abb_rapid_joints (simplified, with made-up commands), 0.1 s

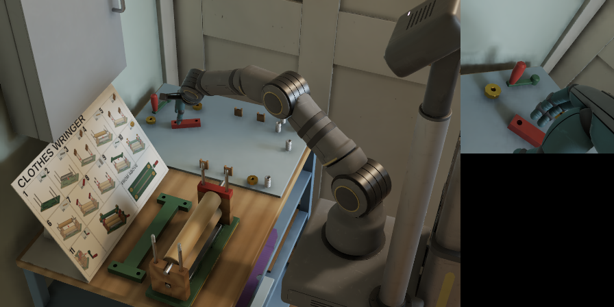R joints 22 51 0 66 -32 31 70, 636 -264 80, 21 10 -97, 43 -90 0, 40, tips 13 13 104, 18 65 105, 4 66 105. Torso joints 429. Base. Camera -86 1102 1249, 29 -70 -65, -93 -37 -1
MoveAbsJ [21.6,51.0,-0.2,65.6,-31.7,31.3,69.9], v10, fine, tool0;
g_MoveTo 39.8;
Set_thumb [13.1,13.1,103.9];
Set_index [18.1,65.4,104.8];
Set_middle [3.9,65.7,105.0];
Set_torso [428.7];
Set_base [0.0,0.0,0.0];

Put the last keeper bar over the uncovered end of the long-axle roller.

MoveAbsJ [26.5,62.8,4.2,50.5,-29.7,32.2,61.1], v800, fine, tool0;
g_MoveTo 39.6;
Set_thumb [13.2,13.7,103.9];
Set_index [18.0,65.5,104.8];
Set_middle [3.9,65.8,104.9];
Set_base [0.0,0.1,0.0];
